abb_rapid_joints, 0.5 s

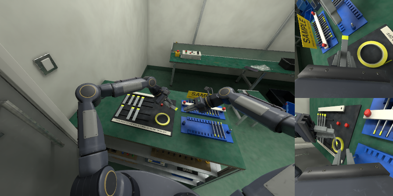R joints 33 42 48 86 -8 58 -9, 530 -115 113, 4 69 -73, 31 -70 -64, 15. L joints 20 58 56 79 -35 53 -95, 567 -7 92, 8 -63 -78, -75 47 -46, 19. Torso joints 499. Base. Camera 54 19 636, 69 17 -70, 24 -97 0
T_ROB_R: MoveAbsJ [33.4,42.4,47.6,86.3,-8.1,57.7,-9.3], vmax, fine, tool0;
T_ROB_R: g_MoveTo 14.7;
T_ROB_L: MoveAbsJ [19.6,57.6,56.2,79.4,-35.3,53.2,-95.2], vmax, fine, tool0;
T_ROB_L: g_MoveTo 18.8;
Set_torso [498.7];
Set_base [0.0,0.0,0.0];

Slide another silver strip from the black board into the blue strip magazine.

T_ROB_R: MoveAbsJ [32.5,45.9,49.0,83.6,-6.3,59.3,-10.9], vmax, fine, tool0;
T_ROB_L: MoveAbsJ [21.7,67.1,66.3,77.8,-39.0,54.5,-123.6], vmax, fine, tool0;
T_ROB_L: g_MoveTo 0.0;
